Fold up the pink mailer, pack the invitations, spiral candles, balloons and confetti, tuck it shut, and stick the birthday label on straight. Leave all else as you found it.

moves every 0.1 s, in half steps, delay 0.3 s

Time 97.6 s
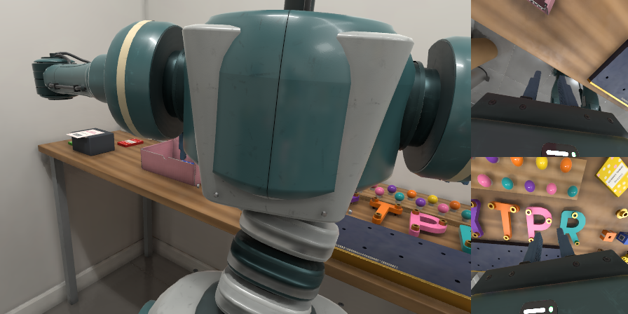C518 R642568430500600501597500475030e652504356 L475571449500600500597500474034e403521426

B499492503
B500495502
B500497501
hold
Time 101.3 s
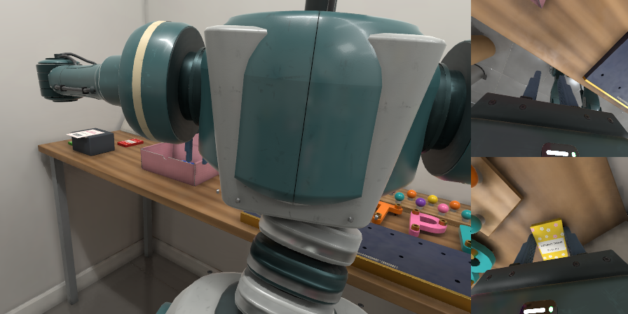C518 R691603438500600499588500548053e651521381 L479571447500600500597500476034e408521421

R497432500
R487416490500502500500
R470402482500506500500
R436422483501514501500e516458435
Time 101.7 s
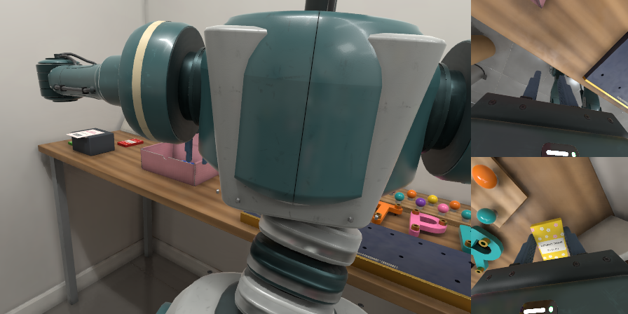C518 R691592438500600500588500548053e653516378 L479571447500600500597500476034e408521421

R401456490501524501500e512472445
R380486495499530501500e506482459
R375498496499530501500
R374502498499530501500
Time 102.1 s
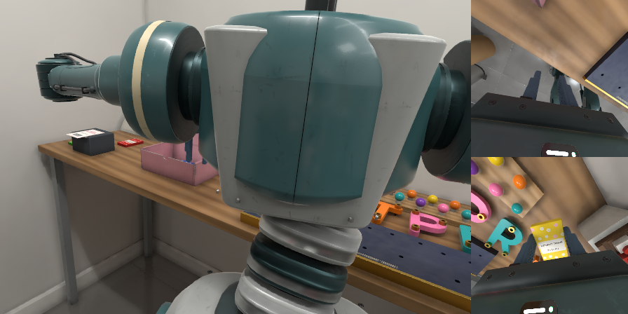C518 R682575435500600501591499541053e656507367 L479571446500600500597500476034e408521421

R373502499500530503500
R371502498500532503500
R373502496500532503500e495488520
R374502498500530500500e492484531
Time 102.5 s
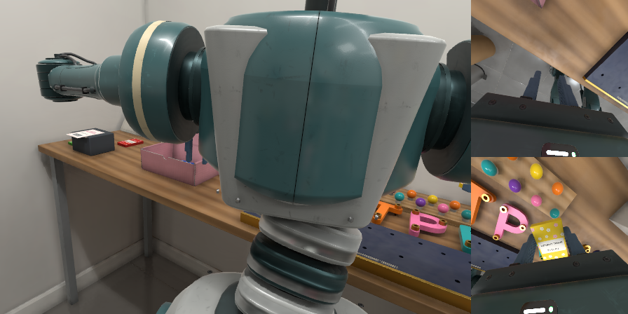C518 R656574434501600500598499521053e657505360 L479571447500600500597500476034e408521421

R373502499500530500500e488482544
R371504498500530503500e484482551
R377504498500530503500e478482560
R398502499500524503500e478484554
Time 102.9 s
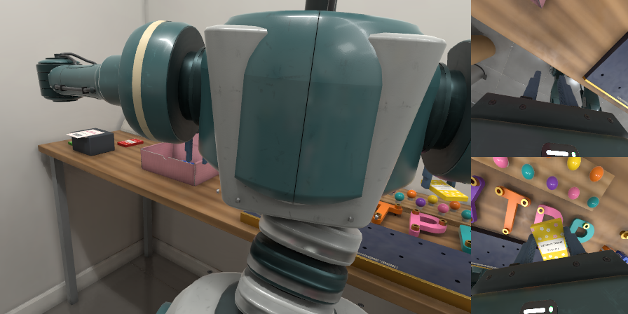C518 R630574433501600500600499498053e656503364 L479571447500600500597500476034e408521421

R425500497500518503500
R460500498
R486502500
hold
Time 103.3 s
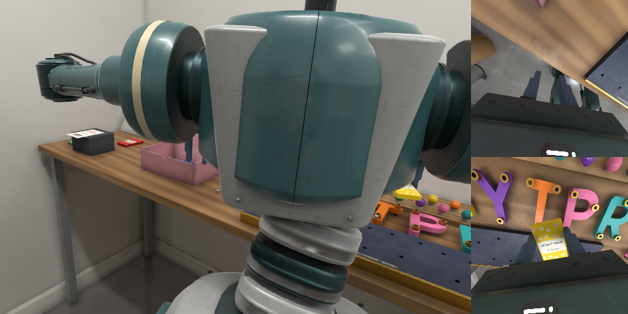C518 R607574433501600500598500479053e652499375 L479571447500600500597500476034e408521421

R500500500
hold
hold
hold
R499500501
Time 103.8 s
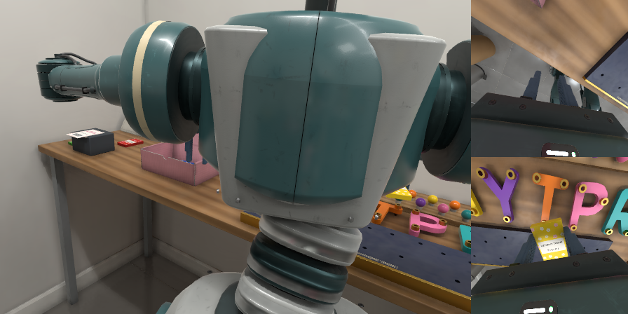C518 R603574433500600500597500477053e651498378 L479571447500600500597500476034e408521421

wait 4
B500502499
B501505499
B501508498
B501510497
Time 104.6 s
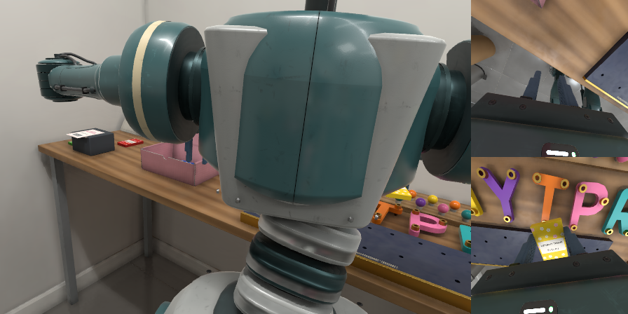C518 R603574433500600500597500477053e651498378 L479571447500600500597500476034e408521421

B501512496
B502515496
B502517495
B502519495
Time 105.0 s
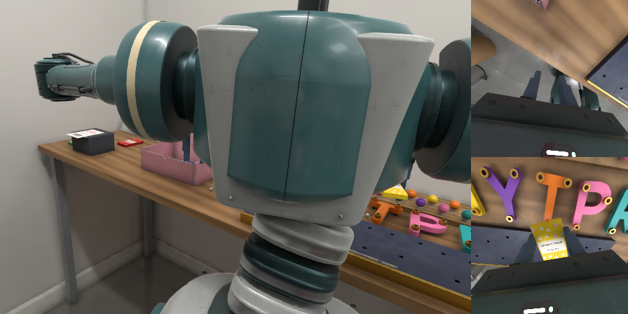C518 R601575433500600500597500476053e648498379 L476571448500600500597500475034e406521423

B503521494
B503524493
B503526492
B503528492
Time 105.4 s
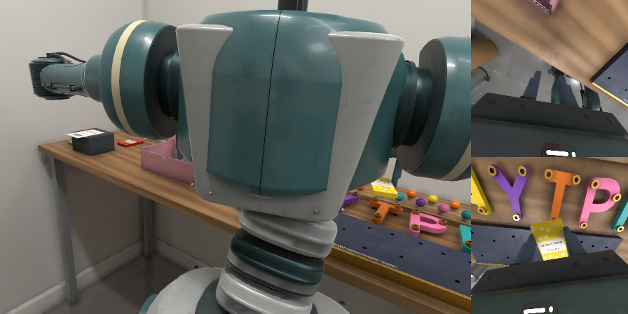C518 R596575435500600500597500475053e642498379 L471571451500600500597500474034e400521427

B504530492
B504531491
B504533491
B504534490
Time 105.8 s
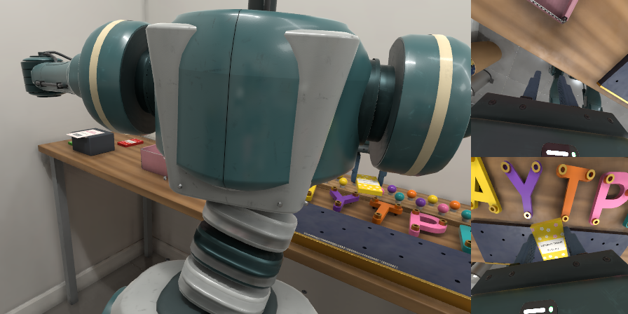C518 R587574437500600500596500473053e633498380 L463571456500600500596500472034e392521434

B505536490
B505537489
B505538489
B505539489
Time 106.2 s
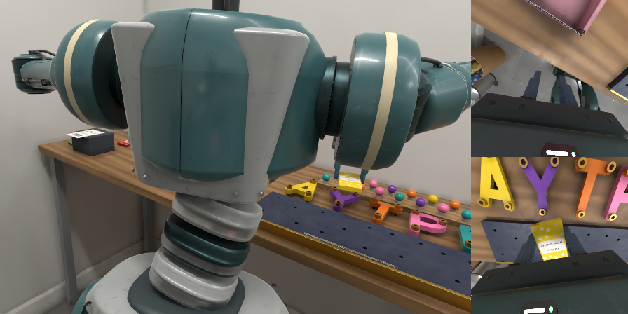C518 R577574440500600500595500470053e621498383 L453571462500600500595500469034e381521442

B505540489
B505541489
B505541488
B505541488
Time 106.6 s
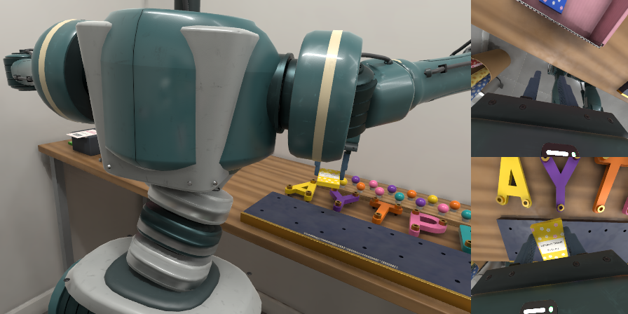C518 R565574444500600500594500467053e607498385 L442571470500600500594500466034e369521453

B505541488
B505541488
B506541488
B506541488
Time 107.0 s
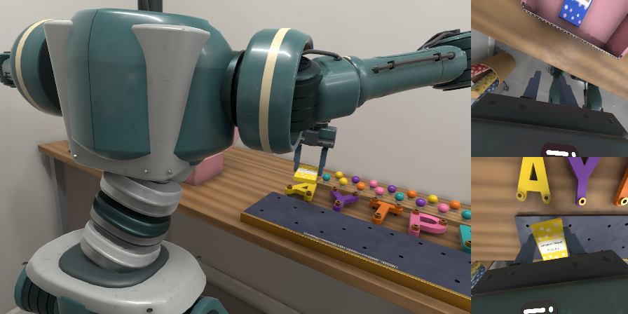C518 R552574449500600500593500464053e592498389 L430571480500600500593500463034e357521464

B505541489
B505541489
B505540489
B505538489
